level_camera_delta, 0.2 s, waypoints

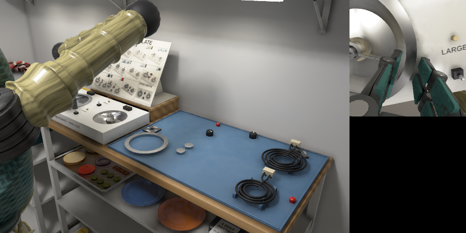R -465 505 1264, 1 100 0, 35 0 -94, 28. Base. Camera 1444, 0 41 91, 100 0 0

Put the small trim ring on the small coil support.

R501483499500500500500 B500500500
